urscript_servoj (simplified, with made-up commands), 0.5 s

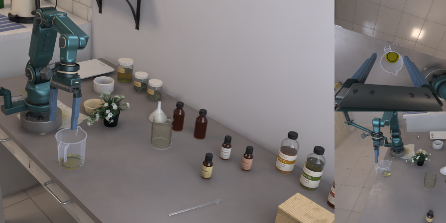R joints 0 14 90 -10 70 -99, 297 -81 937, 11 -17 -98, -98 -20 -7, 80. Camera 1260 -626 1562, -62 63 -46, 67 73 9
servoj([0.0050, 0.2399, 1.5699, -0.1813, 1.2239, -1.7219])
rq_move(0)

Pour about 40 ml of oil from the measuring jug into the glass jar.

servoj([0.0175, 0.3267, 1.6572, -0.2288, 1.0242, -2.0861])
